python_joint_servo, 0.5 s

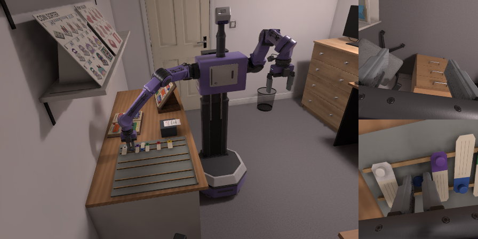R joints 111 34 -42 69 55 -57 -58, 384 -674 23, 0 0 -100, 1 100 0, 18. L joints 144 -4 15 54 30 -109 49, 589 139 410, 0 0 -100, 0 100 0, 94. Torso joints 739. Base. Camera 1563 -453 884, -86 7 -51, 13 99 -8
right.servo_j([1.934, 0.589, -0.734, 1.197, 0.959, -0.994, -1.015])
right.gripper.move(0.018)
left.servo_j([2.508, -0.071, 0.256, 0.941, 0.520, -1.909, 0.863])
left.gripper.move(0.094)
torso.move(0.739)
base.move(0.000, 0.000, 0.000)

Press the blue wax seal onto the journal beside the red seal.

right.servo_j([2.000, 0.569, -0.778, 1.244, 0.952, -1.012, -1.019])
right.gripper.move(0.015)
left.servo_j([2.511, -0.069, 0.255, 0.946, 0.519, -1.906, 0.861])
